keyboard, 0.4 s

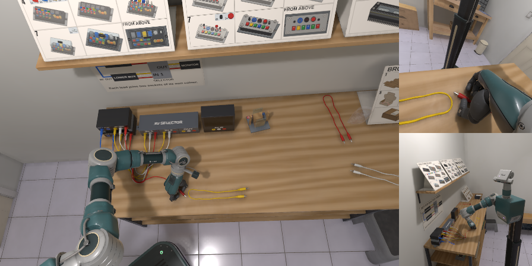R -212 1271 273, 18 97 -16, -65 0 -76, 12, tips 17 28 107, 17 66 108, 6 44 74, -10 40 66, -21 39 59. Base. Camera 1276, -9 91 42, 100 10 0

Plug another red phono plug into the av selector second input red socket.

> a4 w3
